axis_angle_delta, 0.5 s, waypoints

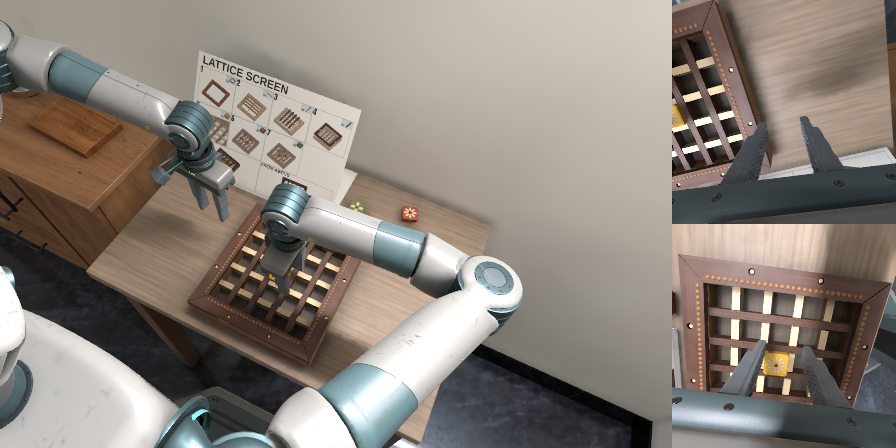R 459 -84 70, 0 0 -100, -100 3 0, 53. L 522 146 98, 0 0 -100, 12 99 0, 48. Base. Camera 98 -303 940, 51 18 -84, 41 -91 5

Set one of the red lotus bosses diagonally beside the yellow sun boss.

right position: -4.9 -15.6 1.2; rotation: -0.03 -0.01 -1.00 5.6
left position: 1.2 -16.8 -0.4; rotation: 0.00 -0.01 -1.00 38.8
base: 0.0 0.0 0.0
